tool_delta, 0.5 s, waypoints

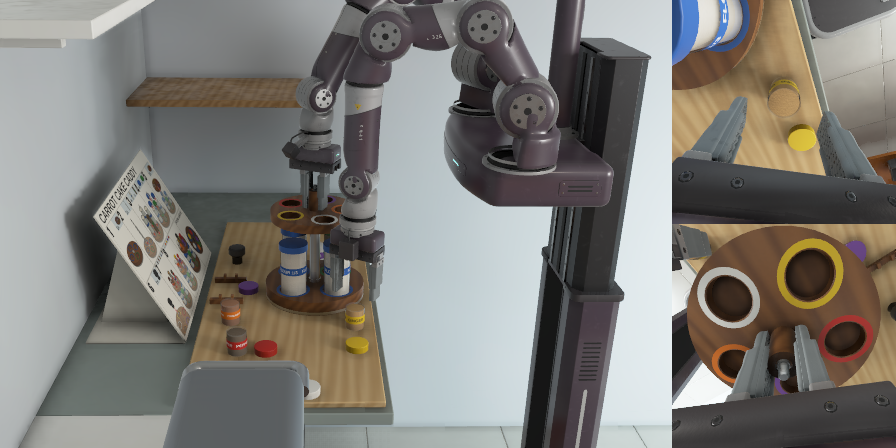R -36 577 1553, 0 100 -1, -93 0 36, 24. L 48 701 1405, -1 100 0, 88 0 -48, 70. Base. Camera 798, 0 37 93, 100 -1 0

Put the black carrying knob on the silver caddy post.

R499500497500500500530 L500500500 B500500500
